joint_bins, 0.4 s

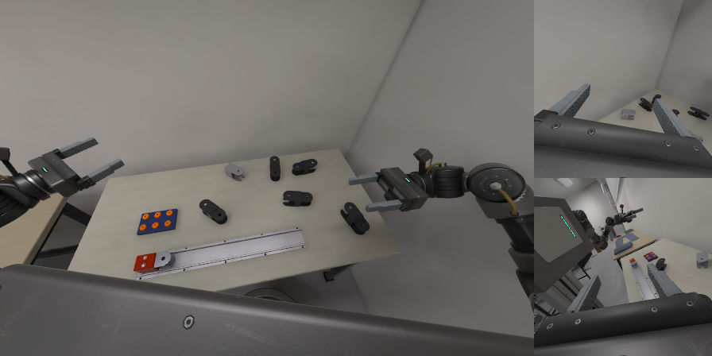R joints 31 51 -21 111 -68 48 -125, 400 -201 366, -23 97 -9, 96 21 -20, 82. L joints -24 43 60 126 -55 14 -118, 415 480 414, 89 -45 -8, -46 -88 -11, 110. Torso joints 917. Base. Camera 126 9 746, 61 7 -79, 12 -99 0

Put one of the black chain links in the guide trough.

102 144 137 139 145 80 131 190 128 128 127 128 128 128 128 255 128 128 128 128
